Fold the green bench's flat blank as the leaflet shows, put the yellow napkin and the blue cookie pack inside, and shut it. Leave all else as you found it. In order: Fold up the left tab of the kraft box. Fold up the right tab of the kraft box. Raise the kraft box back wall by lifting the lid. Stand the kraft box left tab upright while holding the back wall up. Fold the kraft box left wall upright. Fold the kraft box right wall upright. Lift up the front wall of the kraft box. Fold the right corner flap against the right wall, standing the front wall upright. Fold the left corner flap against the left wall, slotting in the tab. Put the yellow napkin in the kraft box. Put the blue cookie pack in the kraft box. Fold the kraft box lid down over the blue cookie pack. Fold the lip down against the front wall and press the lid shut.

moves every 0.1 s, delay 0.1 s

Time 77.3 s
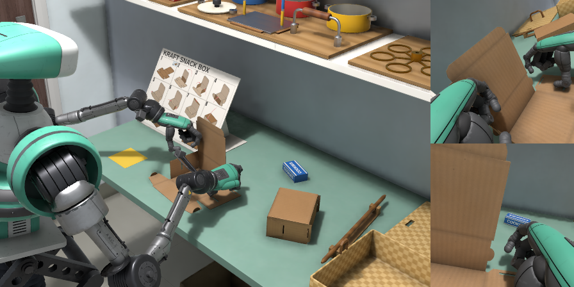C529 R511734613510581557583462540040t509506611i515578612m506544575r490540567l478539560e455722498 L481720639526595484404527501019t516477606i517430607m506457574r490460566l478461559e363704655

R498502495489483493500 L507503491510517501500
R497502495490483494500t502502500 L508503490510516501500i500500501
R497501495490483494500 L508503489510516501500
R497501495490484494500 L507503490510516501500
R497501495490484494500 L507503490510517501500
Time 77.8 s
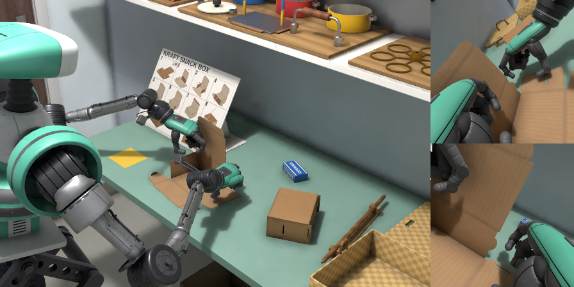C529 R510735610505590543563463568035t515512612i515581612m506544575r490540567l478539560e468711491 L484722635521598495408522534020t517477606i517428608m506457574r490460566l478461559e371701656

R497502495490483494500 L507503490510517501500
R497502495490483494500 L507503490510517501500
R496502495490483493500 L507504490510516501500
R496502495490483493500 L507507491509515500500
R496502495489484494500 L505522493507512500500
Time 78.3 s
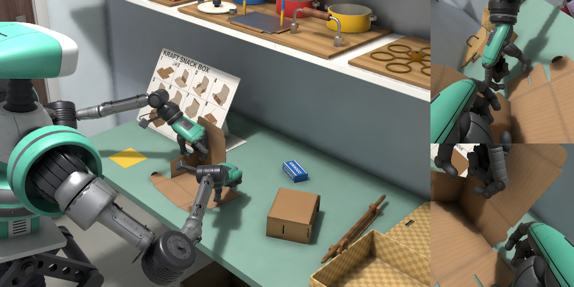C529 R509736606506596528537472588035t515512612i515581612m506544575r490540567l478539560e476701490 L488724630520598506422512562019t517477606i517428608m506457574r490460566l478461559e380698655

R496502496489484494500 L503537496504508500500
R496502496490484494500 L501542498
R496502496491484494500 L501535500
R496505496492487495500 L500527499
R497508497494490496500 L500520500
